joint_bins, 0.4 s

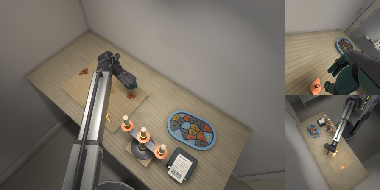R joints -46 89 295 -35 -101 106, 650 470 126, 0 0 -100, 46 -89 0, 21, tips 15 30 122, 23 65 123, 6 65 123, -9 31 78, -18 32 70. Torso joints 695. Base. Camera 345 22 971, 33 36 -87, 75 -66 1

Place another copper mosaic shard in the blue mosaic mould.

128 115 130 129 137 139 57 128 128 128 128 128 128 128 128 128 128 128 128 128 128 128 128 128 128 128
